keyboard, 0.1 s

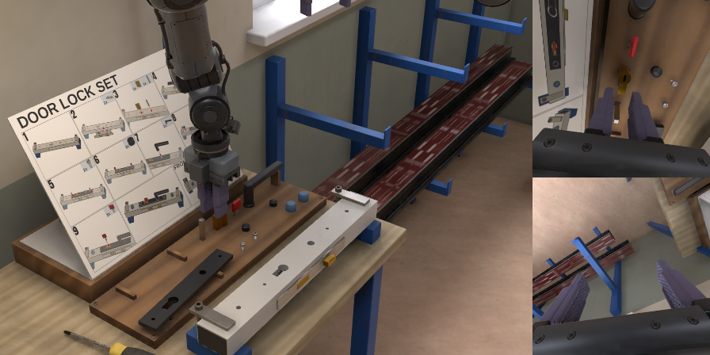R 124 494 1521, 0 100 0, -83 0 -55, 94. L -103 768 1161, 0 100 -1, 81 0 -58, 23. Base. Camera 1719, 0 52 86, 100 0 0

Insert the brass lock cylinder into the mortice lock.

L> f5
